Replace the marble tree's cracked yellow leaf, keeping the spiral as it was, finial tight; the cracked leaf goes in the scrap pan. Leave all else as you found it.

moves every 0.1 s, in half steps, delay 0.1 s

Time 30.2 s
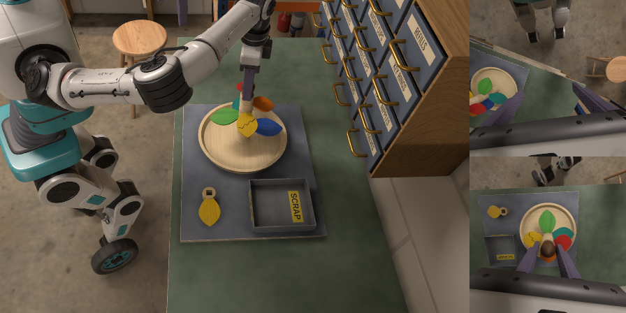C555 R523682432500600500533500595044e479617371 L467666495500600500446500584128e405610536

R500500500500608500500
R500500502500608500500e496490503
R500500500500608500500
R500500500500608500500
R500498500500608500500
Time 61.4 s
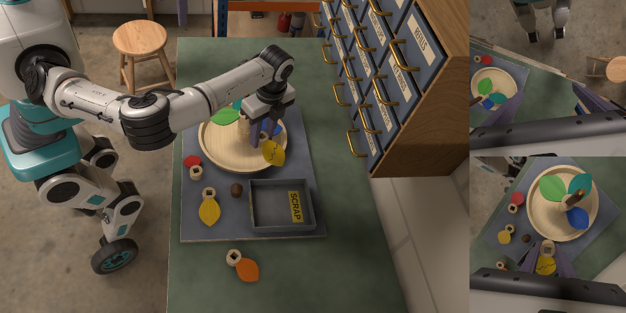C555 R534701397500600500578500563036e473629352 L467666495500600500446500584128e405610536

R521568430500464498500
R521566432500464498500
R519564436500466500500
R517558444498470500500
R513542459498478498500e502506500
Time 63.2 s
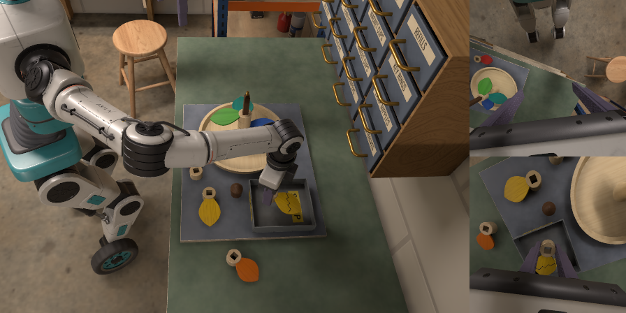C555 R541724374500600500545500589036e473637349 L467666495500600500446500584128e405610536

R498532500e509494511
R500540500e512490518
R502532500e510498513
R500524500500500500520e507496511
R500512500e505498507
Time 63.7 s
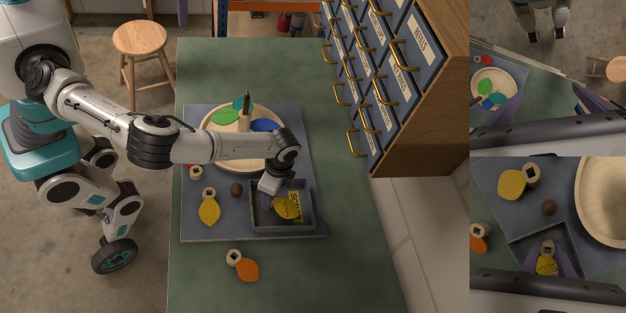C555 R541733374500600500545500589036e475636352 L467666495500600500446500584128e405610536

R500504500
hold
hold
hold
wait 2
R500486500
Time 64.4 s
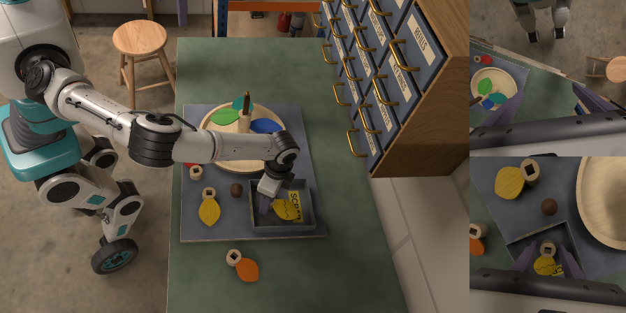C555 R541734374500600500545500589056e475636352 L467666495500600500446500584128e405610536

R498470500
R490460501500506500500
R478458501500516500500
R455462504500532500500
R431470505500550502500
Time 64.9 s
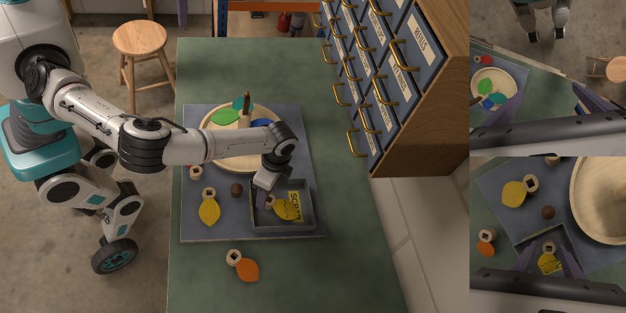C555 R535724374501600500557500582056e469634345 L467666495500600500446500584128e405610536

R416482509500558502500e439588429
R412492513500562502500e437638439
R408498510500568502500e438644464
R404500506500570502500e438618480
R413508505498562502500e445582489
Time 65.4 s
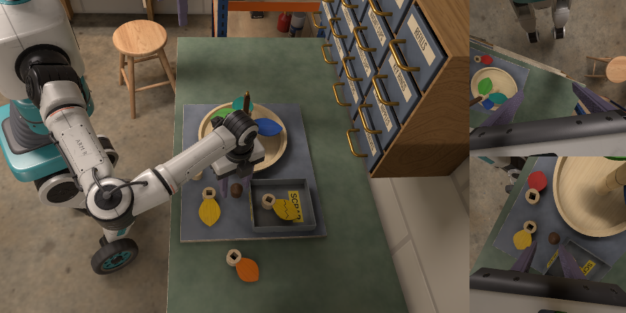C555 R511721378501600501594499535056e452666332 L467666495500600500446500584128e405610536

R427514502498552502500e453542488
R449518501500536502500e465518489
R470518500500520502500
R486512500500510502500
hold
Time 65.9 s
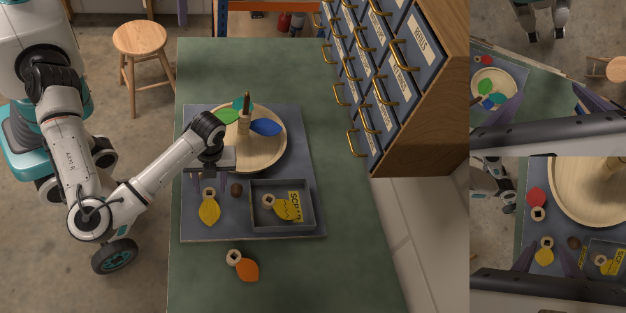C555 R499725378501600500600499505056e443674330 L467666495500600500446500584128e405610536

hold
hold
hold
R501508504
R501518506
R499532504
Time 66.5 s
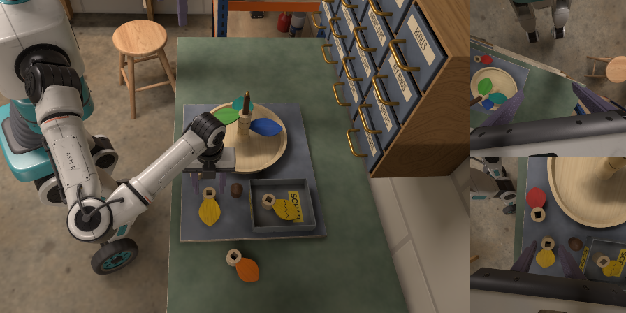C555 R499727379500600500600500505056e443674330 L467666495500600500446500584128e405610536

R500542502
R500536500
R500522500
R498510500
R500504500
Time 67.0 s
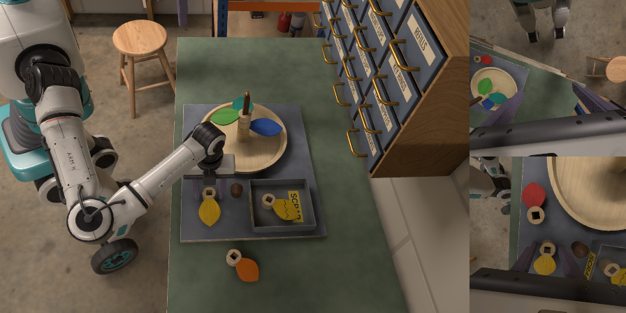C555 R499735379500600500600500505056e442675330 L467666495500600500446500584128e405610536

hold
R500500500500500500468
hold
hold
hold
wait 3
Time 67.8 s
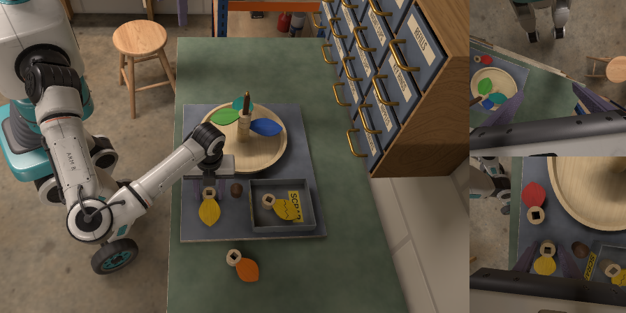C555 R499735379500600500600500505037e442675330 L467666495500600500446500584128e405610536

hold
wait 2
R502484502
R503466506
R511444524
R519426539
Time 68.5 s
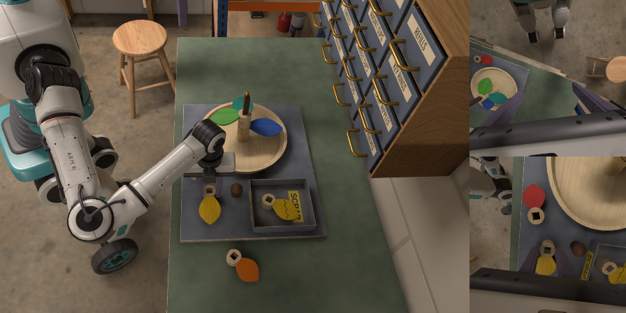C555 R499730380500600500600500505036e446672330 L467666495500600500446500584128e405610536

R523416552
R526416560
R530418564
R532420567502502500500e551364541
R532420567
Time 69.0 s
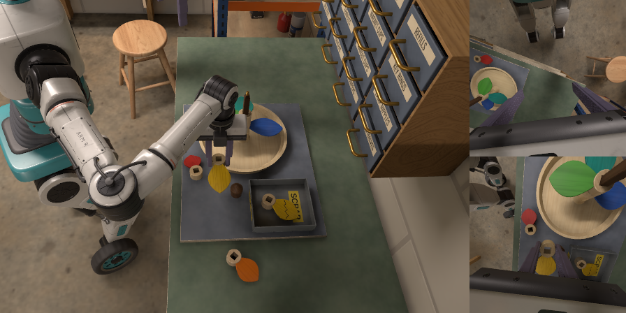C555 R506707396500600499600500505036e463640338 L467666495500600500446500584128e405610536

R533424571
R535424573
R535426573
R535430573
R534436575
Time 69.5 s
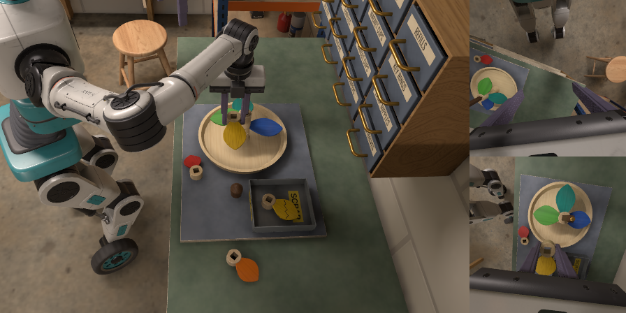C555 R516686416500600500600500504036e471615358 L467666495500600500446500584128e405610536

R533448573
R530466564500502498500
R521492541
R510510519
R503512506502500500500
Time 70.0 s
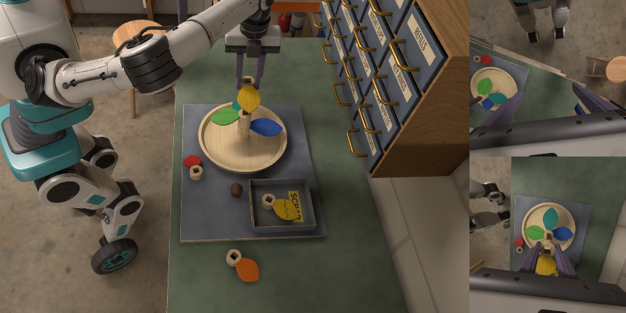C555 R523677432500600499600500504036e476609374 L467666495500600500446500584128e405610536

hold
hold
hold
hold
R500510500
R500522500500498500500e507514495
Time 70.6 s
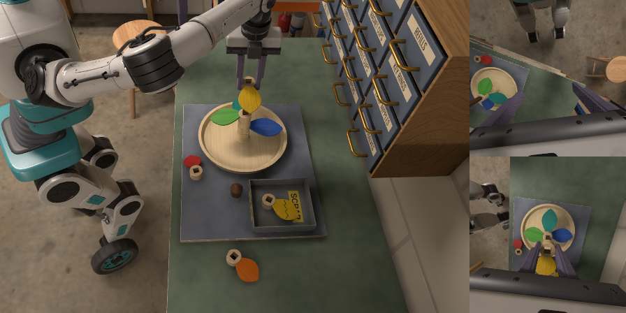C555 R523678432500600500600500504036e476609374 L467666495500600500446500584128e405610536

R500534498
R500542498
R500544500
R500544500
R500542502
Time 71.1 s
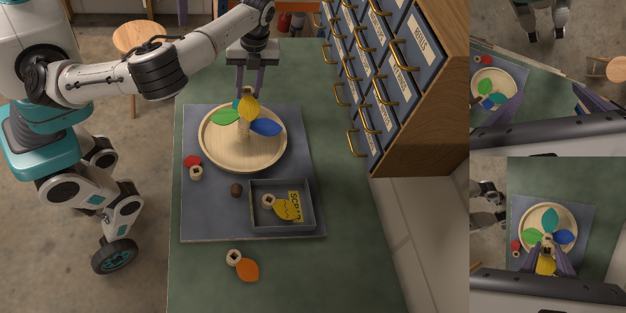C555 R523688432500600500600500505036e478613373 L467666495500600500446500584128e405610536

R500544502
R500544502
R500542500
R500536500
R500526500500500500520
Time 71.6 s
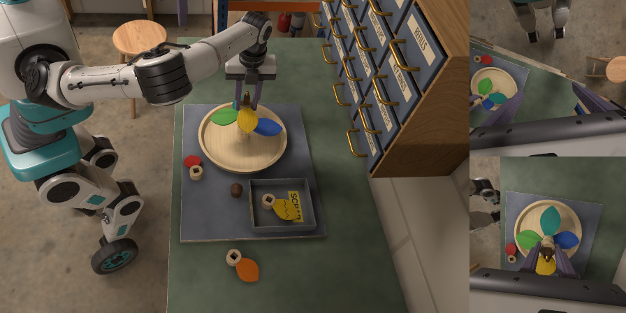C555 R523700432500600500600500505036e480617373 L467666495500600500446500584128e405610536

R500514502
hold
hold
hold
hold
R500484498
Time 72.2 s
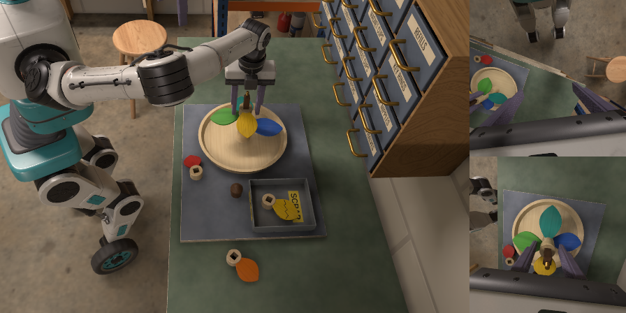C555 R523703432500600500600500505056e480617373 L467666495500600500446500584128e405610536

R500464500
R500436500e491486495
R500418500
R500426498
R499446494500498500500
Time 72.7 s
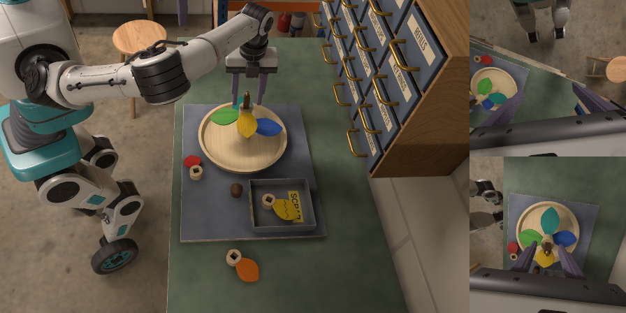C555 R523688432500600500600500505056e477612372 L467666495500600500446500584128e405610536

R497478473500494500500
R497506447500488500500
R496526423500482500500
R494536406500478500500
R493542400498476500500
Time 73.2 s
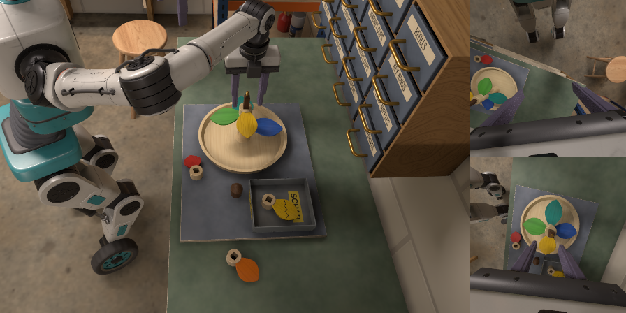C555 R522687418500600501599500516056e473617358 L467666495500600500446500584128e405610536

R493546400498476502500e472564424
R493546400498476502500
R493548398498478500500
R493546400500478500500
R493548402500476500500
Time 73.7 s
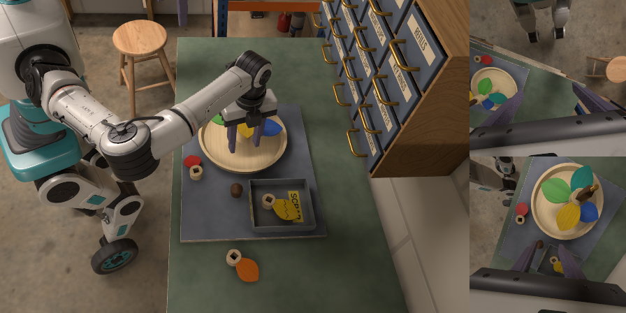C555 R520700390500600501593499538056e463639338 L467666495500600500446500584128e405610536

R493550402498476500500
R493550400496478499500
R493548400496478501500e460584485
R493548400498478502500e459564489
R493548398498478500500e459554491
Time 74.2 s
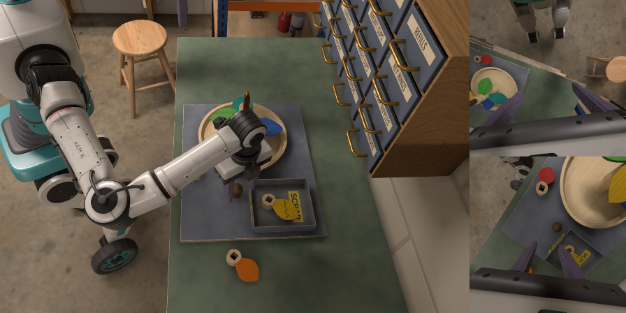C555 R518713364500600501582499558056e451666332 L467666495500600500446500584128e405610536

R495548399498478500500
R495546402496478499500
R495542413496480499500
R496530435498486500500
R500518458498492500500
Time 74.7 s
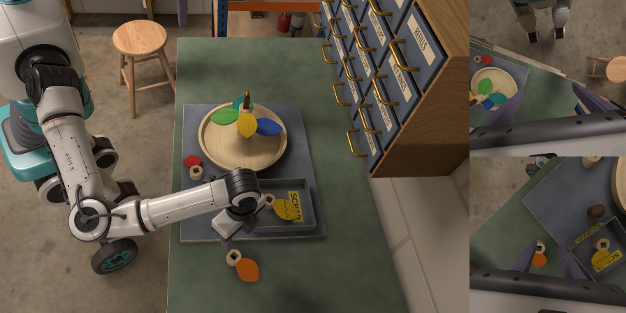C555 R516726338500600501568500573056e443674330 L467666495500600500446500584128e405610536

R501508480498496500500
hold
hold
hold
hold
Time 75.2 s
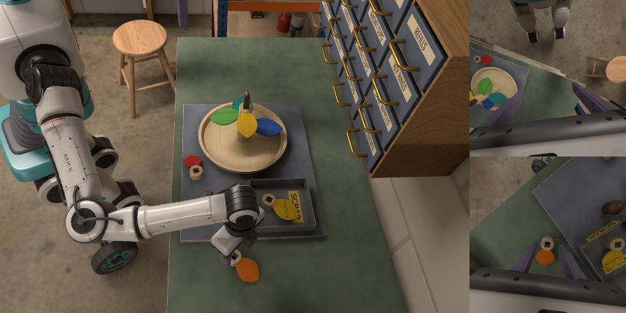C555 R516728335500600500566500575056e443674330 L467666495500600500446500584128e405610536

R500508498
R500520498
R500534498
R500540500
R500534500
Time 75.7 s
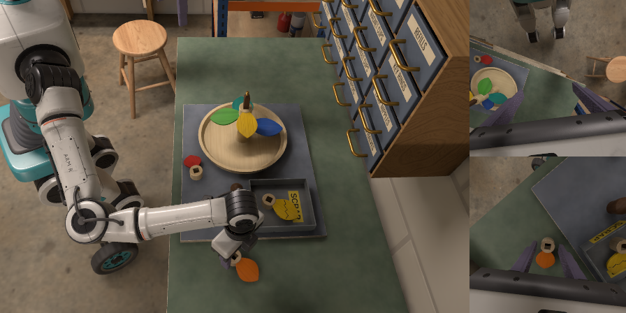C555 R516734334499600500566500575056e442676330 L467666495500600500446500584128e405610536

R500524500
R500512500
hold
hold
R500500500500500500468
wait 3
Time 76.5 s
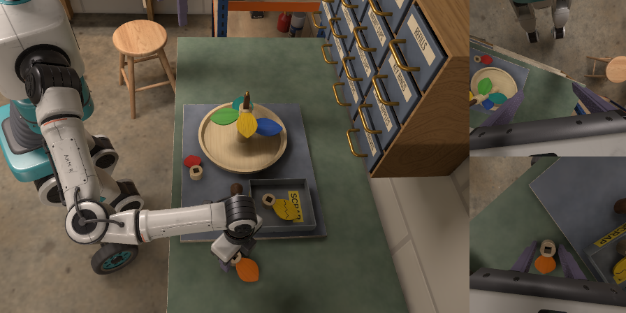C555 R516738334500600500566500575056e442676330 L467666495500600500446500584128e405610536

hold
hold
hold
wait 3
R500488502
R501474508500498500500
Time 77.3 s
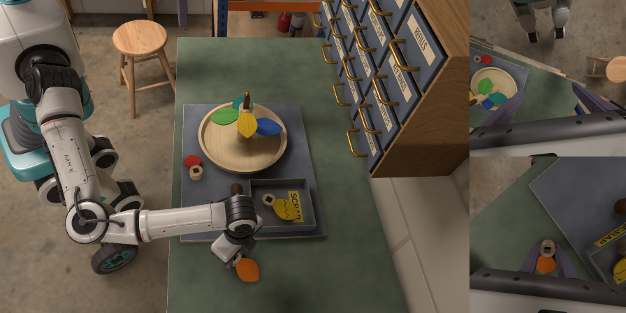C555 R516737334500600500566500575036e442676330 L467666495500600500446500584128e405610536

R502460531500492500500
R503448553500486500500
R505440571500484500500
R506440579500482500500
R505440585502480500500
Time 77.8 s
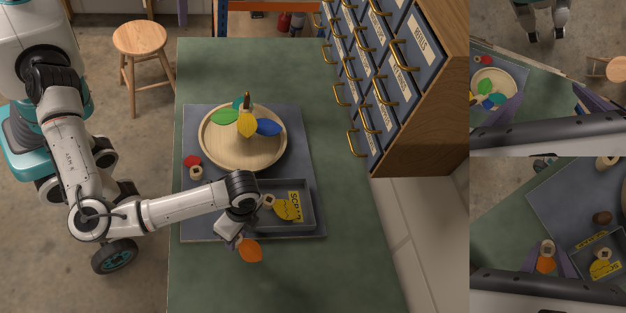C555 R517724347500600499558500581036e446671330 L467666495500600500446500584128e405610536

R505440585502480500500
R507442586502480500500
R507444588502478502500
R506444590502478500500
R506444590502480500500
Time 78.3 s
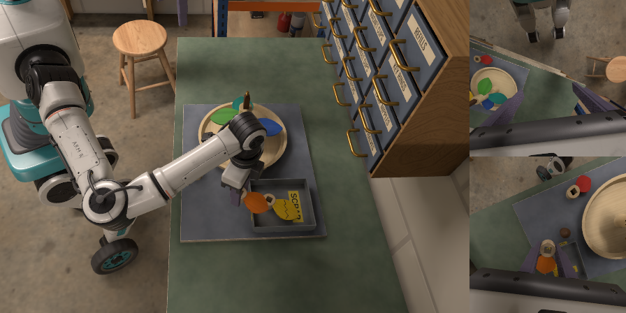C555 R519708371500600499540501591036e458654334 L467666495500600500446500584128e405610536

R506444590502480500500
R506446590502480500500
R506446590502478500500
R508446592502478500500
R510448592502480498500
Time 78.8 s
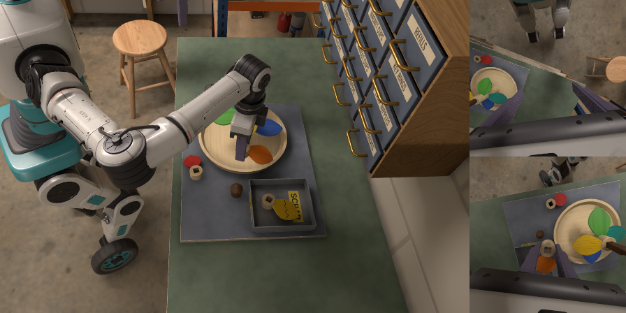C555 R520693396499600499521501598036e468627346 L467666495500600500446500584128e405610536

R508450592502478498500
R508452594502478500500e527452568
R506454594502478500500
R507462586502480500500
R506472575502482498500
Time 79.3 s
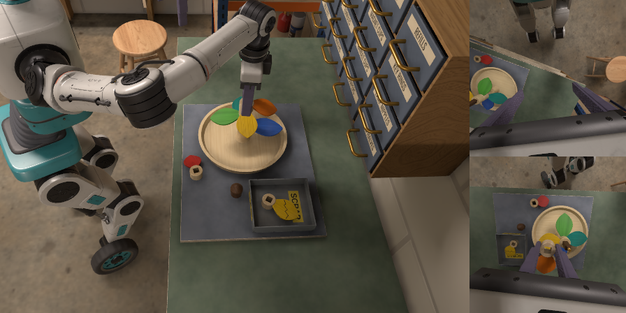C555 R522680422500600499501501600036e475613366 L467666495500600500446500584128e405610536

R503490553502488498500
R502502531500492500500
R502504512
hold
hold
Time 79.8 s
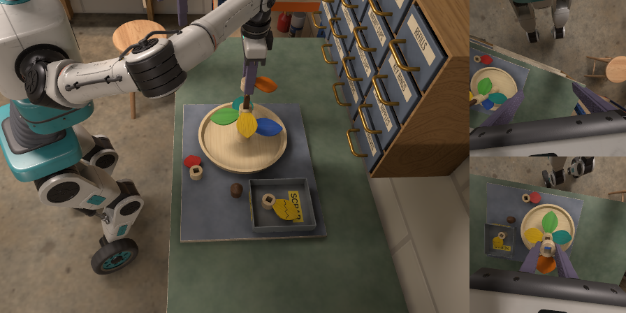C555 R523678432500600499492501600036e477611373 L467666495500600500446500584128e405610536

hold
hold
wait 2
R500508498500504500500
R500516498500508500500
R500528498500508500500
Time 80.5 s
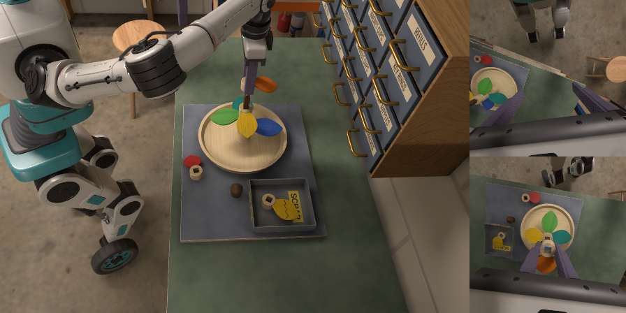C555 R523679432500600500494500600036e477611373 L467666495500600500446500584128e405610536

R500538498
R500542500
R500542500
R500542500
R500542500
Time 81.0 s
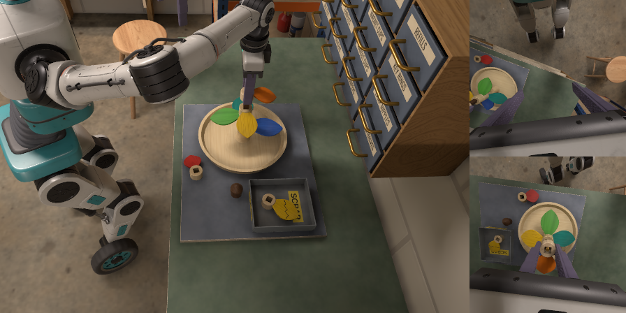C555 R523689432500600500497500600036e478615372 L467666495500600500446500584128e405610536

R500534500
R500526500500502500520
R500514500
hold
hold
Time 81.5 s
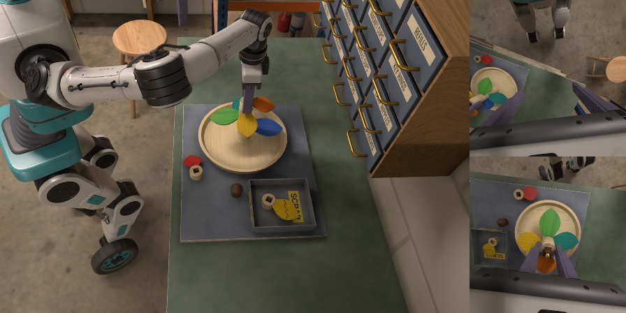C555 R523696432500600500498500600038e479616372 L467666495500600500446500584128e405610536

hold
hold
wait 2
R500484500
R500466500e497496496
R500442500
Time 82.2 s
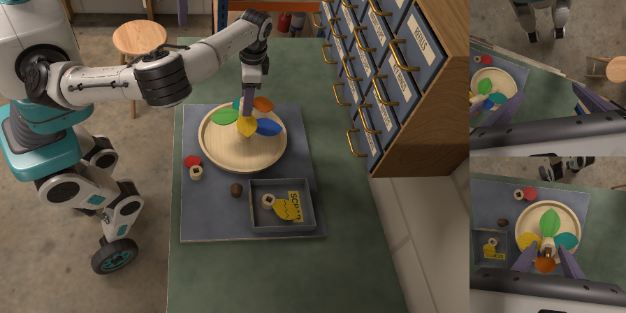C555 R523694432500600500497500600056e479616372 L467666495500600500446500584128e405610536

R498428498500502500500
R489434490500510500500
R477452479500522500500
R461476461500542500500
R445498444500558500500
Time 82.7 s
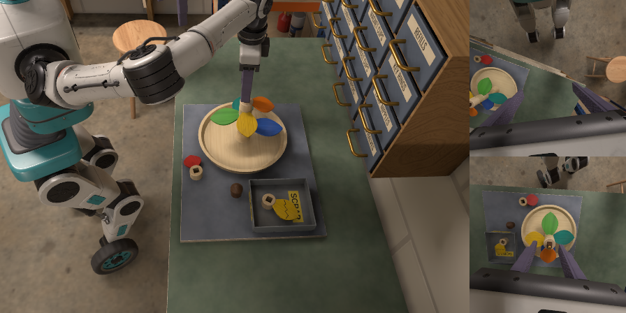C555 R519679428501600500510500599056e474611366 L467666495500600500446500584128e405610536

R436520435500568502500
R432538433500572502500e465546417
R434552433500570502500e469570417
R440562438500566502500
R445574444498558502500
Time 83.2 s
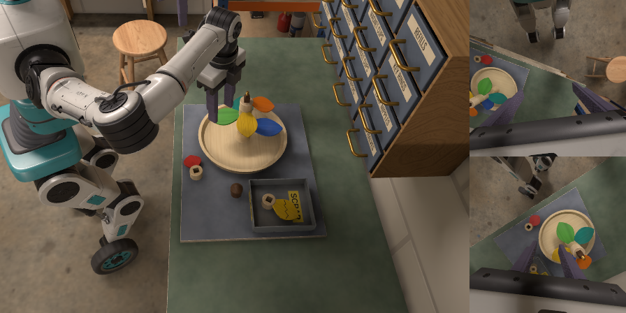C555 R502687410501600501568499573056e464626343 L467666495500600500446500584128e405610536

R450582451498552502500
R457590460498544502500
R466594467500536502500
R475594475500526500500e463618489
R482590484498516500500e465570491
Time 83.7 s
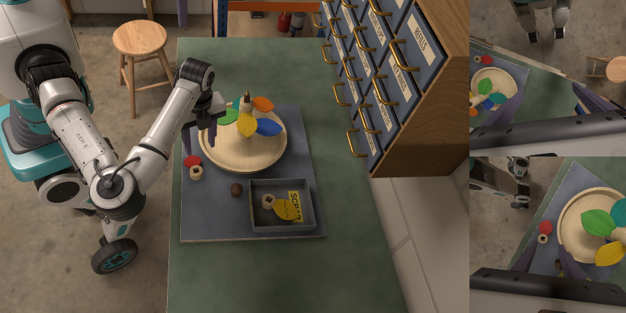C555 R490712399500600501593499538056e455664333 L467666495500600500446500584128e405610536

R491568491498508502500e478536495
R497542496e488520498
R500520498500502500500e494508499
Re498502500
hold
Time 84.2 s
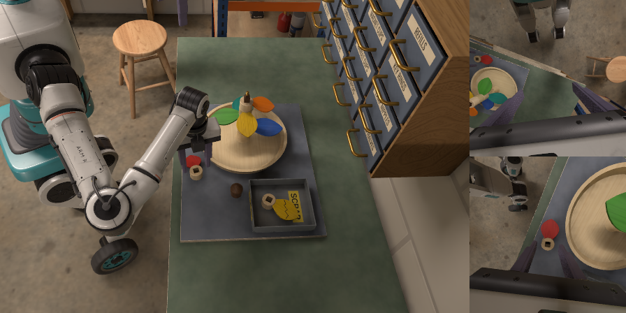C555 R489725397500600500595500532056e452669333 L467666495500600500446500584128e405610536

hold
hold
R500508500
R500518500
R500532500
R498542500
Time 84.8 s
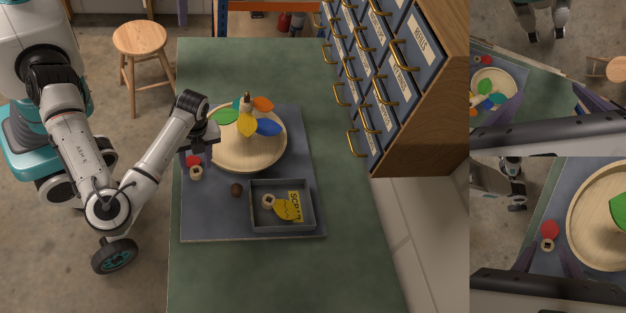C555 R488729397500600500595500532056e451670333 L467666495500600500446500584128e405610536

R500536500
R500522500
R500510500
R500504500
hold
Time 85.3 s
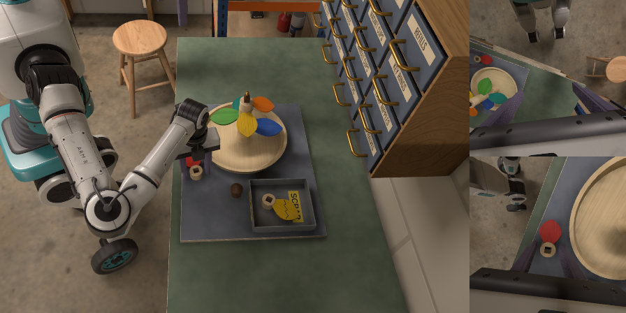C555 R488735397500600500595500532056e450671333 L467666495500600500446500584128e405610536

R500500500500500500468
hold
hold
hold
hold
hold
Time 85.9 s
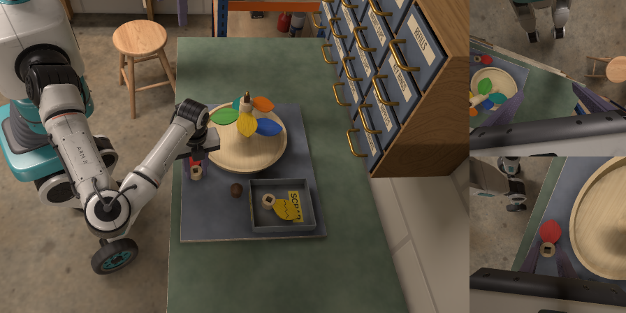C555 R488735397500600500595500532036e450671333 L467666495500600500446500584128e405610536

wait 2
R500486500
R502468502
R503444504
R509422509500502500500
R514410516500504500500
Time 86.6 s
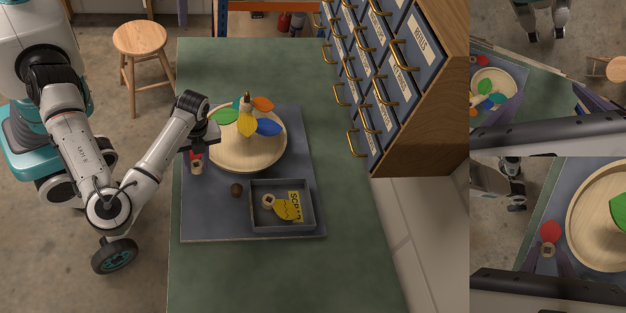C555 R489723398500600500595500531036e453667333 L467666495500600500446500584128e405610536

R523406521500504500500
R531410528500506500500
R534416533500508500500e528332534
R541420542500508500500e522358549
R548424549502510500500
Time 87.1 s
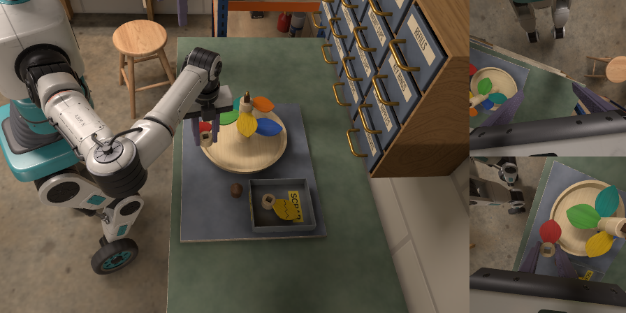C555 R498698407500600499597500525036e463628341 L467666495500600500446500584128e405610536

R553428553502510500500
R555434556502510500500
R559442558500512498500
R561448560500512498500
R559458560500512498500
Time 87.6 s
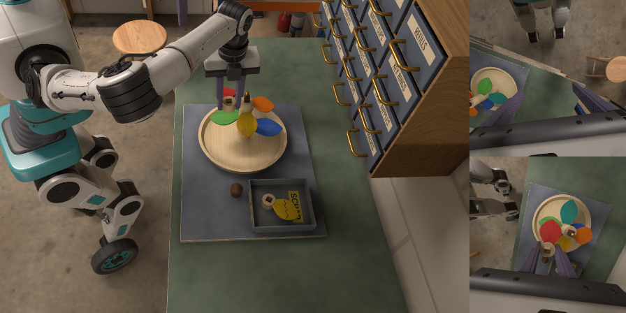C555 R514681423499600499599501514036e469608363 L467666495500600500446500584128e405610536

R555472554500512498500
R541488540502508498500
R523502523502504498500
R511506510
hold
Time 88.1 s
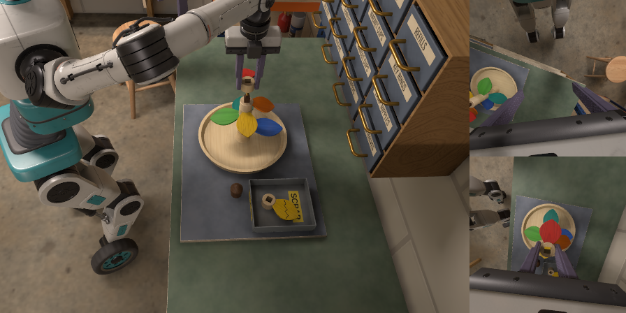C555 R523678432500600500600500508036e474605375 L467666495500600500446500584128e405610536

hold
hold
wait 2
R500506498
R501516496500502500500
R501528496
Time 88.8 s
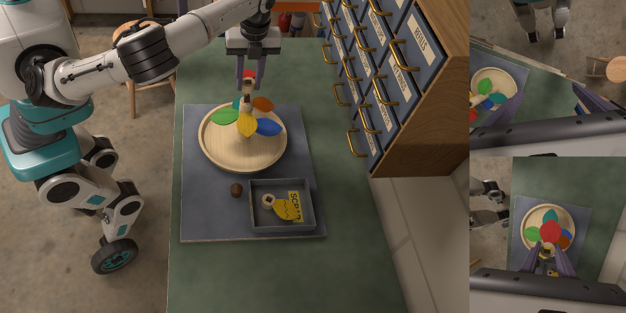C555 R523679432500600500600500508036e474606375 L467666495500600500446500584128e405610536

R500534498
R500536500
R500534500
R500528500
R500522498500500500520
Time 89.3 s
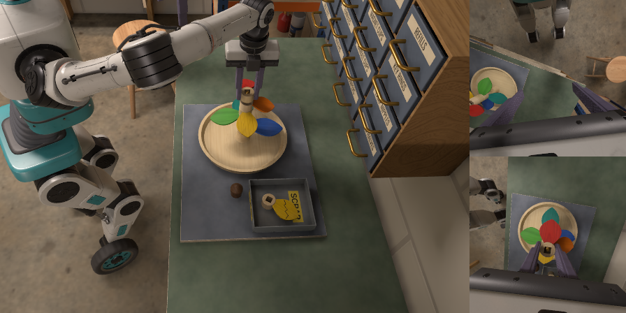C555 R523688432500600500600500507036e476608375 L467666495500600500446500584128e405610536

hold
hold
R500500500
hold
hold
R500486500e500500498
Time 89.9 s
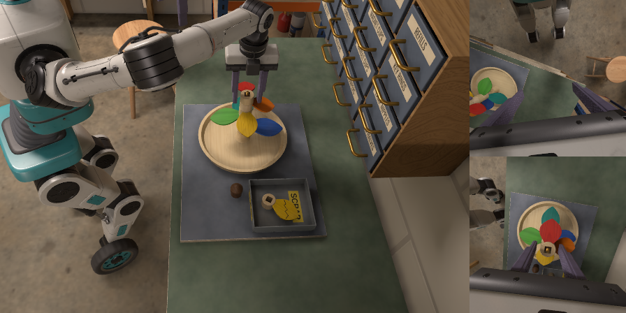C555 R523690431500600500600500507056e476609374 L467666495500600500446500584128e405610536

R500470500e498496498
R501460496500496500500e494492497
R498458488500488500500
R497474465500474500500
R495494443500458500500
